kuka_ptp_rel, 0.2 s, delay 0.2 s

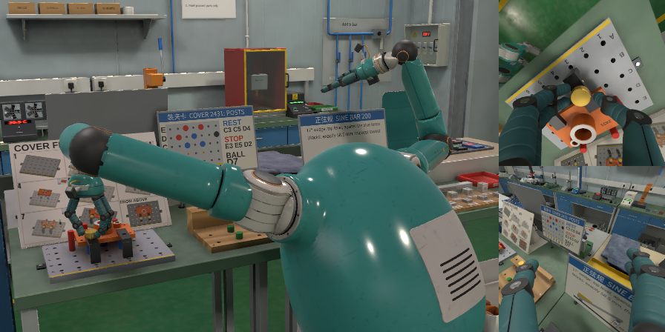R joints 31 89 70 113 96 -96 102, 405 -424 403, 88 21 -42, 28 -96 11, 126, tips 0 -75 146, 12 74 147, -12 74 147. L joints 134 82 -105 86 -68 85 59, 554 353 91, -2 -1 -100, 85 53 -2, 34, tips 0 26 146, 12 -25 146, -12 -25 147. Torso joints 378. Base. Camera -642 956 547, 70 -67 -23, -70 -72 -1

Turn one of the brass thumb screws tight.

L: PTP_REL {A1 1.25, A2 0.37, A3 -1.75, A4 0.88, A5 0.27, A6 -1.06, A7 25.99}
